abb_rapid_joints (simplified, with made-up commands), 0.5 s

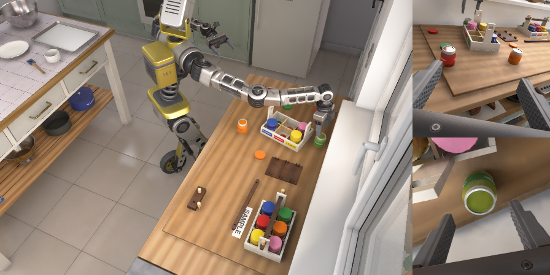R joints 73 67 -58 39 -113 89 -139, 429 -680 117, 5 -14 -99, 95 33 0, 66. L joints 71 60 -89 128 -28 20 -82, 335 7 204, 3 -99 -17, -100 -3 0, 90. Torso joints 416. Base. Camera -582 -1406 1328, 32 59 -74, 86 -51 -4
T_ROB_R: MoveAbsJ [73.3,67.0,-58.1,39.4,-112.6,88.6,-139.3], v10, fine, tool0;
T_ROB_R: g_MoveTo 65.8;
T_ROB_L: MoveAbsJ [71.3,60.2,-89.0,127.8,-27.9,20.1,-81.9], v10, fine, tool0;
T_ROB_L: g_MoveTo 90.1;
Set_torso [416.2];
Set_base [0.0,0.0,0.0];

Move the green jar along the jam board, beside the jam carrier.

T_ROB_R: MoveAbsJ [66.7,64.8,-58.2,35.1,-109.7,81.0,-140.5], v150, fine, tool0;
